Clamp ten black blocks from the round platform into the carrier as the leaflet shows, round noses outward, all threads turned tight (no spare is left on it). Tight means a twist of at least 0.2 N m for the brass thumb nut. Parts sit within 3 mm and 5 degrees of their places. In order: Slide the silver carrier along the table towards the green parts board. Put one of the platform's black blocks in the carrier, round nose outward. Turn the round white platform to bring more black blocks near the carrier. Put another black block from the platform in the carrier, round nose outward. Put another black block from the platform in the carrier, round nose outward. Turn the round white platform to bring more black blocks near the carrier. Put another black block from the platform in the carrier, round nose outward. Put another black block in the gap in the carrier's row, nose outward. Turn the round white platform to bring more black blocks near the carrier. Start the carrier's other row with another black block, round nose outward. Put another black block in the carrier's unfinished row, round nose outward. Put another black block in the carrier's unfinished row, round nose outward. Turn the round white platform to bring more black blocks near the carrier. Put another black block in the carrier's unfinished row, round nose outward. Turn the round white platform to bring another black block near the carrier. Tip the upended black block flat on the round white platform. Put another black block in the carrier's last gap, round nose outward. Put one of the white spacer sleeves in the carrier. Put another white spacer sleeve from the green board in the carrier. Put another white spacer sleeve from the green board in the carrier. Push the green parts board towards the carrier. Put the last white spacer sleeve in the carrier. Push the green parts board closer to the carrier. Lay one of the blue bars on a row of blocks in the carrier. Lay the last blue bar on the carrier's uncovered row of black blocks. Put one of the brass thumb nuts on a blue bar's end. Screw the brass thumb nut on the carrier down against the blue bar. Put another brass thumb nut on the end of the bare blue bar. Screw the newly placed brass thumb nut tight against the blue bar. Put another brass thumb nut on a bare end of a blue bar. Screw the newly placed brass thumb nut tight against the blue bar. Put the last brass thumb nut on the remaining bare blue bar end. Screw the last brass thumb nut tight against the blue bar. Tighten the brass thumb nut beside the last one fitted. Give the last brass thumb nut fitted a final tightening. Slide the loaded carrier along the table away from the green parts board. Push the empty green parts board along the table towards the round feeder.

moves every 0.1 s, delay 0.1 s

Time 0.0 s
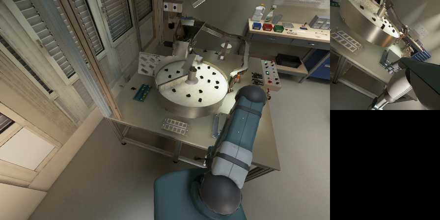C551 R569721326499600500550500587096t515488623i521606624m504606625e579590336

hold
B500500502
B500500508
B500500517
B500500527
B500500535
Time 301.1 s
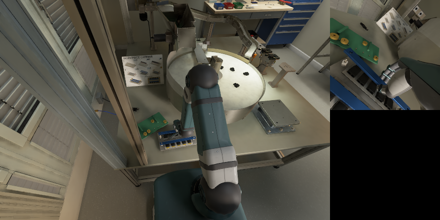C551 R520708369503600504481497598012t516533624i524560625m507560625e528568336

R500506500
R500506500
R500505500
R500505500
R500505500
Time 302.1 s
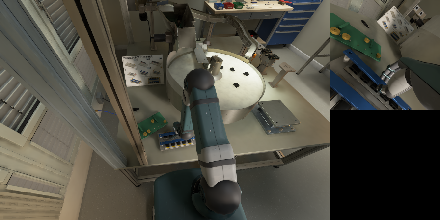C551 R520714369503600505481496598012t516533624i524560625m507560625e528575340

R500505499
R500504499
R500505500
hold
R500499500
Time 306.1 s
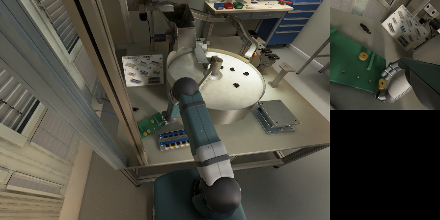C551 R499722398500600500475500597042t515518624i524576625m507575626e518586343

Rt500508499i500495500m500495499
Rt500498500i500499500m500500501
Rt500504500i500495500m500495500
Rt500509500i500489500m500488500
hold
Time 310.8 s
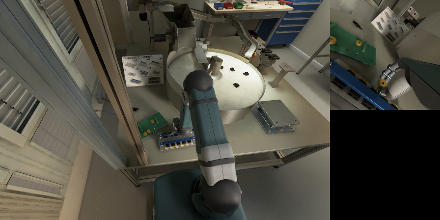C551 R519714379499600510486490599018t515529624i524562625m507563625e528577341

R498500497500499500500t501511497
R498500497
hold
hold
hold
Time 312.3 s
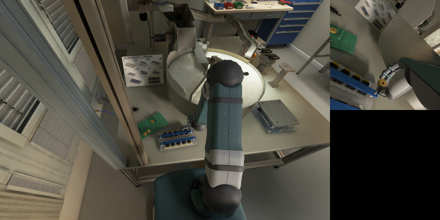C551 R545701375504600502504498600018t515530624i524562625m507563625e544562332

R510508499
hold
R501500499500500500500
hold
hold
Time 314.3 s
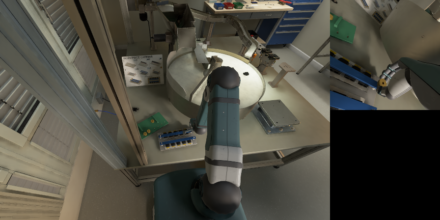C551 R549712374504600500506500600018t516530624i524562625m507563625e547571338

R501505500
hold
R501502500
R500500500
hold
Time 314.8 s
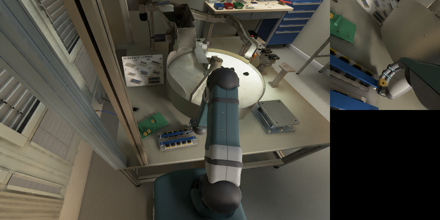C551 R549714375505600500506499600018t516529624i524562625m507562625e548573339

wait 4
R501500500t500505499i499498500m500497499
R501499500t499500500i500499500m500499500
Rt500498500i500502500m500502500
R501497500t500496500i500504500m500504500
R501488500t500491500i500510500m500511500
R500479500500499499500t499491500i500511500
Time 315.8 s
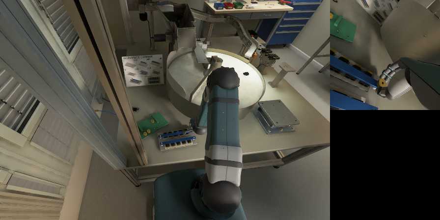C551 R549713374505600500506500600022t516527624i524564625m507565625e548572339

R499480500498496497500t499494500i500507500
R499486500496492495500
R499492501494489494500
R499497501492487493500
R499499501492486493500
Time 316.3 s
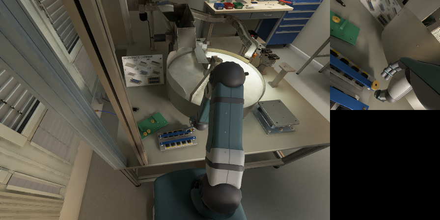C551 R549705374511599496496505600040t515519624i524574625m507575626e546564333

R499500501492485493500
R499499501492485493500
R498499500492485493500
R498499500492485494500
R498500500492484494500
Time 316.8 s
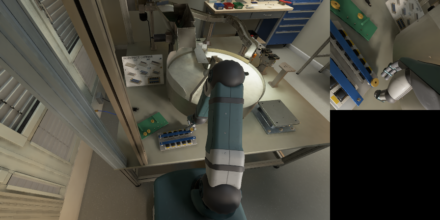C551 R549704374527595487471521593040t515519624i524574625m507575626e545562332

R499500501492484494500
R499500500492484495500
R499500500492484495500
R499500499493484495500
R499500499493484496500
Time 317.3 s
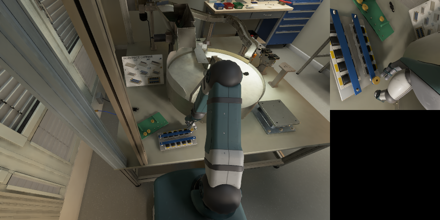C551 R549704374541590483449538577040t515519624i524574625m507575626e543563333

R499500500492484496500
R499500500492483496500
R499500499492483497500
R499500499493484497500
R499499499493484498500
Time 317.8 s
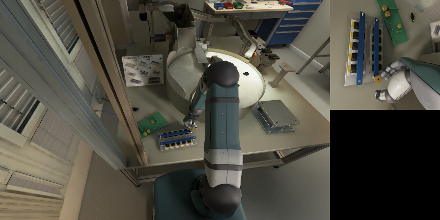C551 R549704374552584485432552552040t515519624i524574625m507575626e541564334

R500499499492483498500
R500500499492483498500
R500500499493484499500
R500499500493485499500
R500500499494487500500
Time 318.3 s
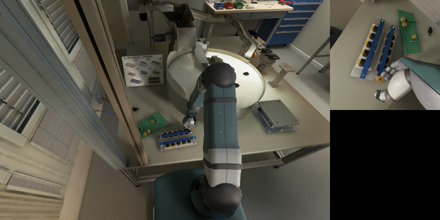C551 R549704374559580491422559522040t515519624i524574625m507575626e540566335

R500500500496491500500
R500500500498496500500
hold
hold
R504502500500501500500
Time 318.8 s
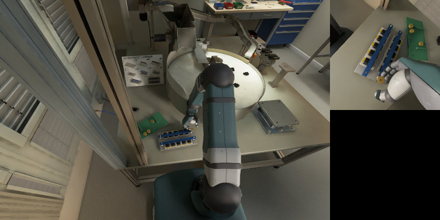C551 R549704374560580494420560507040t515519624i524574625m507575626e540567336

R509505499500502500500
R511506499500503500500
R510505500
R506506499500501500500
R502507498500505500500
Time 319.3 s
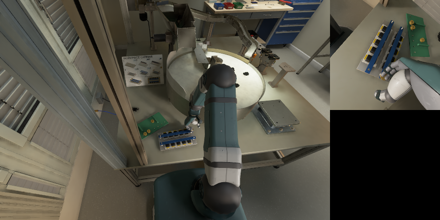C551 R553706373560580492421560510040t515519624i524574625m507575626e542568337

R499505497500523500500
R498504496500544500500i500502501
R498504496500555500500m500503501
R497503496500557500500i500504501m499504501
R497503497499557500500i500505501
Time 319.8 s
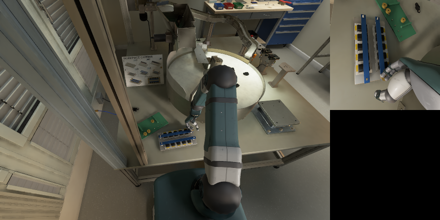C551 R551707371544580459442560555037t515519624i523571625m507571624e544570338

R497502498499554500500i501506501m500505502
R498499499499535500500i501507501m500506502
R500496499500511500500
R502496500500482500500i501506500m500505501
R503498501500459500500i501504500
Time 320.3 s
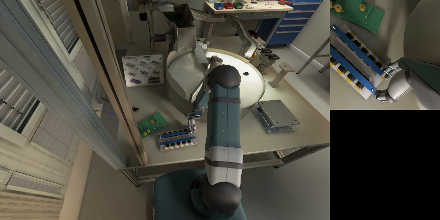C551 R549706370515580442481560578043t515519624i524576626m506577626e546569337

R504500501500449500500i500499500m500498500
R504500502500448500500i500497500m500497499
R503500502499447500500i499496499m500497499
R503500503499447500500
R503500504500448500500i500499500
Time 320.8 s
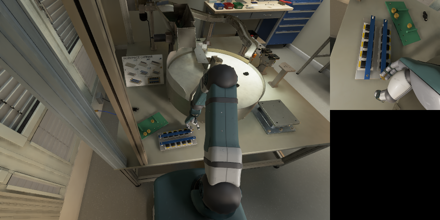C551 R552706372555580477426560531041t515519624i524575625m506575625e544569337

R502500504500448500500
R501500504500449500500
R500500504500449500500
R499500504500449500500
R498499505500449500500
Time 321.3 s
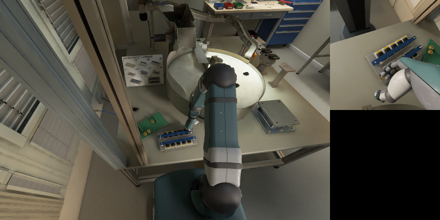C551 R553706376551580531432560458041t515519624i524574625m506575625e542567336

R498499504500450500500
R498501503500454500500
R498505501500471500500
R499507499500492500500
R501505498500518500500
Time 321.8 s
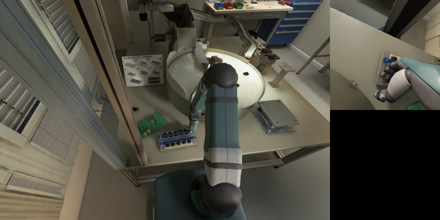C551 R551707379518580557476560424039t515519624i524573625m506573625e543567336

R502504498500539500500
R502503497500549500500i500504500
R502503497500551500500i500505501m500504502
R502503497500552500500i500506501
R501503496500553500500m501505502
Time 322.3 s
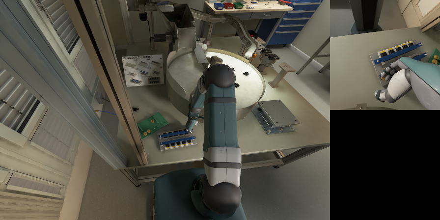C551 R553707376552580531432560459037t515519624i523571625m506572624e542568337

R501503496501553500500i501507501m501506502
R500503496501553500500
R499504496500554500500i501508501m501506502
R498504496499554500500m501507502
R498504496500554500500i501509501
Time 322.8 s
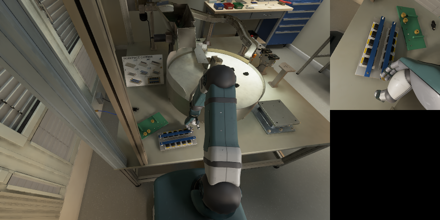C551 R552707372555580476427560532038t515519624i524572625m506572625e543570338

R497504497500554500500
R496504497499554500500i501510501m500508502
R496504498499550500500
R498504498499532500500i501510501m500508503
R499504499499513500500i501511501m501509503
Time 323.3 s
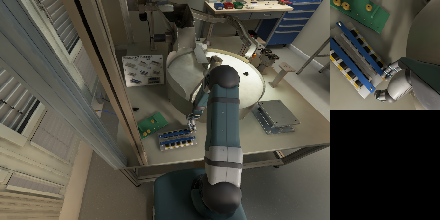C551 R549707370515580442480560578038t515519624i523572625m506573625e546570338

Rm501509502
hold
R500504499i502511501
R500500500m501510502
R500497500499497500500i502512500
R502498501500479500500
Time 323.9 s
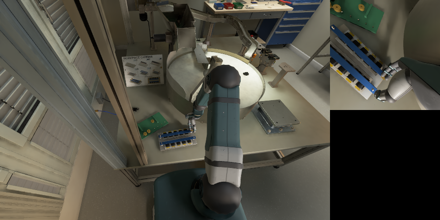C551 R549706370512580441484560578042t515519624i524576626m507576626e546569337

R503500501500460500500i501507500
R504501502500450500500i500504500m500503500
R504501502499447500500i500502501m500501500
R504502502499447500500i500500501m500499500
R503502502499447500500i500498501m500497500
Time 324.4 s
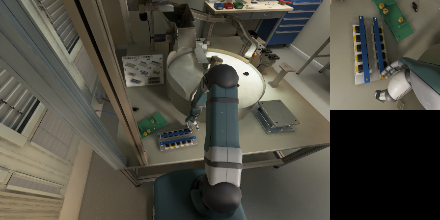C551 R552705371550580467434560545047t515519624i525581626m507581627e544569337

R503502503499448500500i500498500m500495499
R503502503499448500500i500498500m499495499
R501501504500448500500i500498500
R500500504500449500500i500498500
R499500504500449500500i500497500
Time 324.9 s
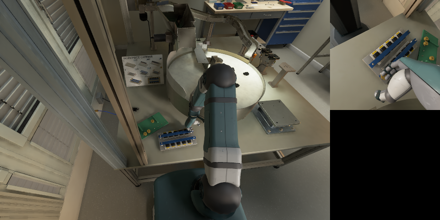C551 R553706375556580521425560472042t515519624i524577626m506575626e542568336

R499500505500450500500
R498500504500450500500
R498501503500454500500
R498504501500470500500
R499507499500492500500
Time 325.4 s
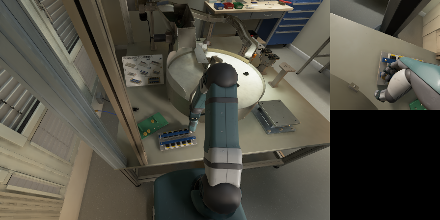C551 R551706379520580557473560425041t515519624i524574626m506575626e542566336

R501506498500518500500i500501500
R502505498500539500500i500503500m501502500
R502504498500549500500i500505500m501504501
R502503498500552500500i500506500
R502503497501552500500i500507501m501506502
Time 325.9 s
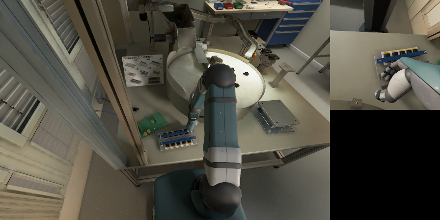C551 R552707377545580540440560447037t515519624i524571625m506571624e542568337

R502503496501552500500
R501503496500553500500i500507501m500506502
R500504496500553500500m500506502
R499504496500553500500i501507501m500506502
R499504496500554500500i501508501m501507502
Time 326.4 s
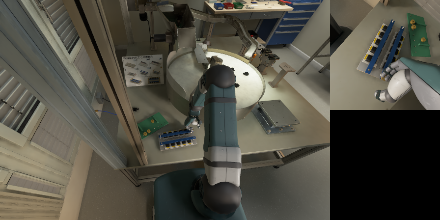C551 R553707373559580487422560517038t515519624i523572625m506572624e543569338

R498504496500554500500
R497504497500554500500i501509501
R496504497499554500500m500508502
R496504498499551500500i501510501
R498500499499533500500
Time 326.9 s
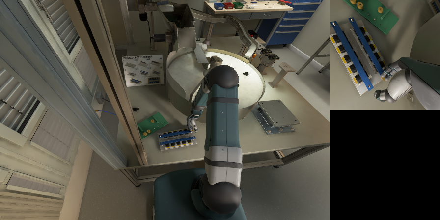C551 R550707370523580445469560574039t515519624i523572625m506573625e545570338

R500497500499510500500
R502497501499482500500m500507502
R503499502500460500500i501506500m500504501
R503500502500449500500i501504500
R504501502500447500500i501502500m500501500
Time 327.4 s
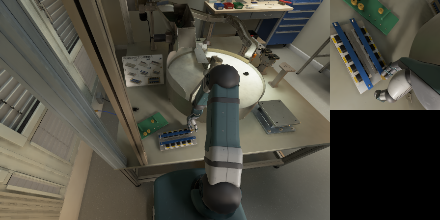C551 R551706370533580450456560567045t515519624i524579626m506579627e545569337

R504501502500447500500i501500500m500499500
R503501502499448500500i500499500m500497499
R503501503499448500500i500498500m500495499
R502501504500448500500i500497500
R501501505500448500500i500497500
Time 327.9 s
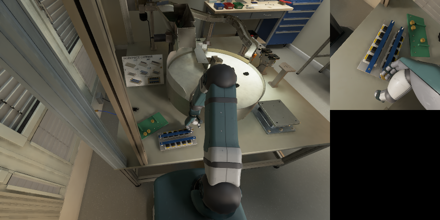C551 R553706374560580499420560502043t515519624i525578626m506576626e543568337

R500500505500449500500i499497500
R499500504500449500500
R498500504500449500500i499498500
R498500504500450500500i500499500
R498500503500454500500
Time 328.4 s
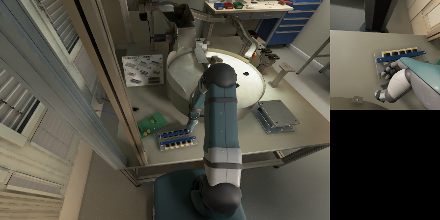C551 R552706378537580548452560436041t515519624i524575626m506575626e542567336

R498504501500471500500
R499507499500492500500
R500506498500518500500
R502505498500539500500
R503504498500549500500
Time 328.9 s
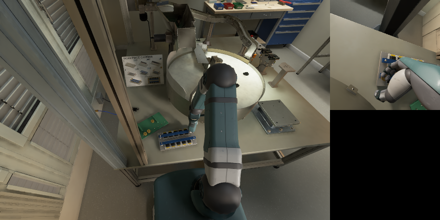C551 R551707378528580553463560429037t515519624i524571625m506571624e542567337

R503503498500551500500i500505500m500505501
R502503497500552500500i501506500
R502503496500552500500i501506501m500506502
R501503496501553500500i501507501
R500504496501553500500m501506502
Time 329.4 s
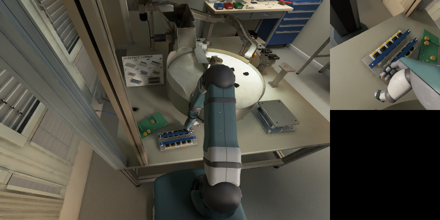C551 R553707374559580510421560487038t515519624i524572625m506572624e542569337

R499504496500554500500i501507501m501506502
R498504496500554500500m501507502
R498504496500554500500i501508501
R497504496499554500500m500508502
R496504497499554500500i501509501
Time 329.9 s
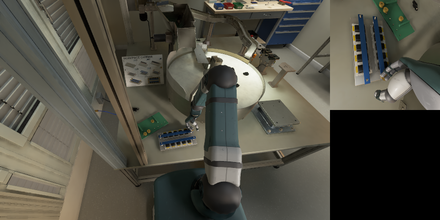C551 R551707371542580458444560558038t515519624i524572625m506573625e544570338

R496504498499550500500
R498504498499532500500i501509501m501508502
R499504499499513500500i501510501
Rm501508503
Ri501510502m501509503
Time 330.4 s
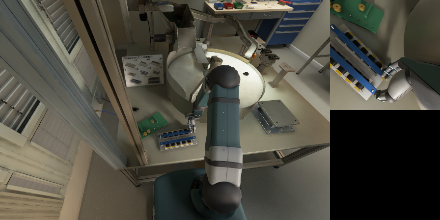C551 R549707370512580442484560579039t515519624i524573625m506573625e546570338

R500504499499501500500
R500501500
R500498500499497500500i501511501
R501498501499479500500
R503499502499460500500i501508500
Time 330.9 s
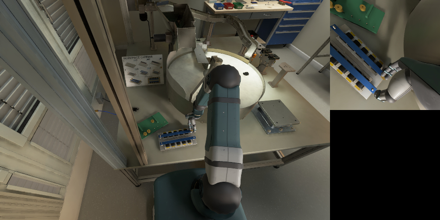C551 R549706370515580442480560578043t515519624i524577627m507578627e546569337

R504501502500450500500m500503500
R504502502500447500500i501503499m500501499
R504502502500447500500i501502499m500500499
R504502503499447500500i500500499m500498499
R503501503499447500500i500499500m499495499
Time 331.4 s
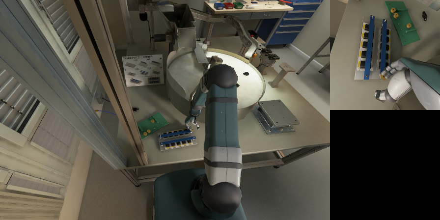C551 R553706372555580477427560532046t515519624i525580625m507580626e544569337

R502501503499448500500i500498500
R501501504500449500500i500497500
R500501505500449500500i500497500
R499500504500449500500i499497500m500499500
R498499504500449500500i499497500
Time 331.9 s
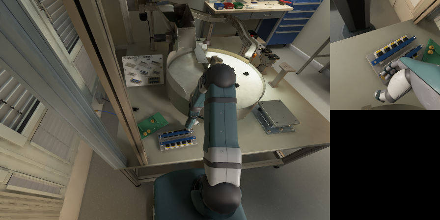C551 R553706376551580531432560459042t515519624i524577625m506575625e542568336

R498499504500450500500
R498501503500454500500i500499500
R498505501500470500500
R499507499500492500500
R501506498500519500500
